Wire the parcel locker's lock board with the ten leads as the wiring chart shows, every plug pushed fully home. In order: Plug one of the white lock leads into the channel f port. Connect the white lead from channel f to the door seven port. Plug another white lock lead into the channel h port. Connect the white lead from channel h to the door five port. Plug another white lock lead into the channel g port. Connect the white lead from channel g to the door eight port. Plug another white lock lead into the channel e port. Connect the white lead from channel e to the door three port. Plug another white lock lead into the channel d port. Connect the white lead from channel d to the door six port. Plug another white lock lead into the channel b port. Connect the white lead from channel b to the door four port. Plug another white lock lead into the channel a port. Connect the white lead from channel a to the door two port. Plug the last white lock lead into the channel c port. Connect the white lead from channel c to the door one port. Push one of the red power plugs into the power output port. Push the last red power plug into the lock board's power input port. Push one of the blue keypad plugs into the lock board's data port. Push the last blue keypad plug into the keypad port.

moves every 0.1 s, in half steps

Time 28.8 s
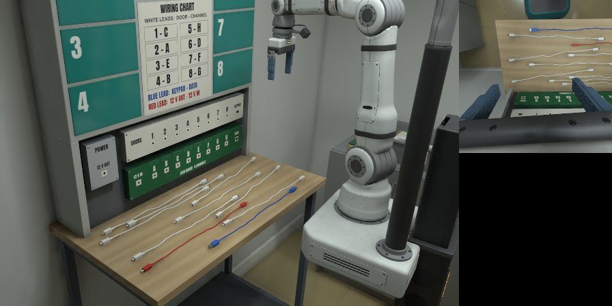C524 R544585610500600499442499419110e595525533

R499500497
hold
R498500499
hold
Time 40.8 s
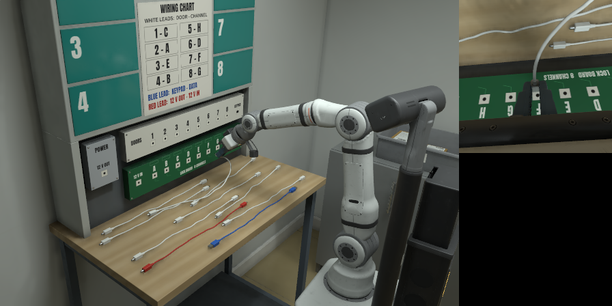C524 R493664617449574543436500423011e591597533

hold
hold
R487500506
R476498515
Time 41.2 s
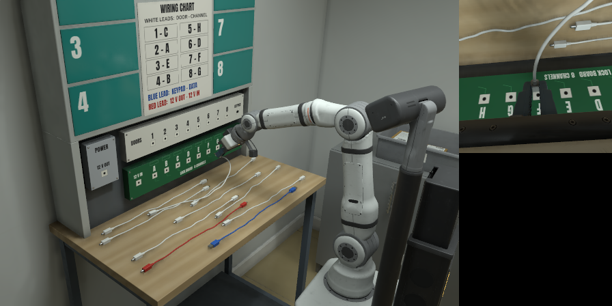C524 R492664617449574543435500424011e590598534

R471500522502500501500
R476500519
R482498515
R485500512
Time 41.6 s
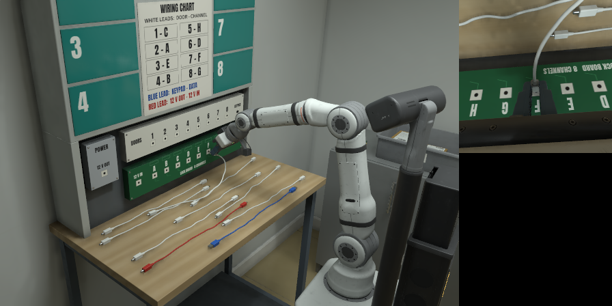C524 R487664621449574544435500424011e585599538

R488500511
R485500514
R482502517
R479502518
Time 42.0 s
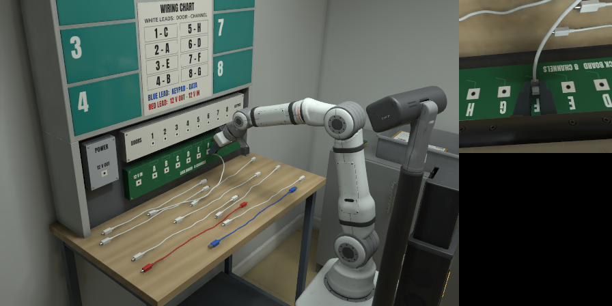C524 R485664623449575543435500424011e583599539

hold
hold
R489502507502500505500
R495500502502500505517
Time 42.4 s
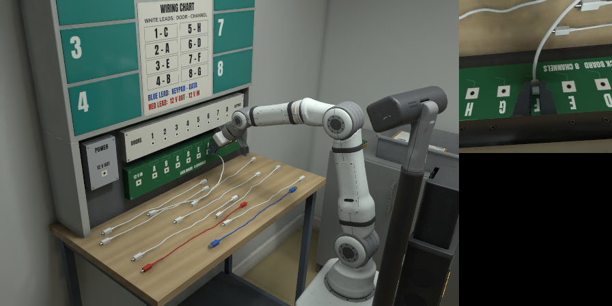C524 R485664623450575543436500424011e583600540

R496500501
hold
hold
hold
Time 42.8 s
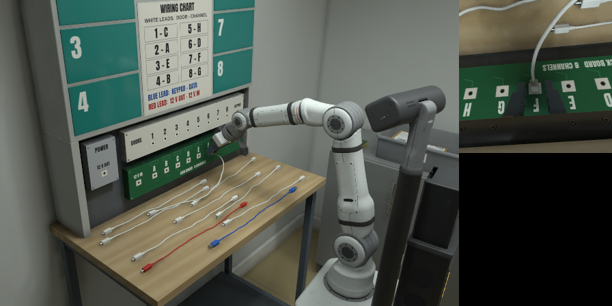C524 R484664623448574543435500424028e583599539

hold
R503496499
R510480491500498500500
R518460477500496500500
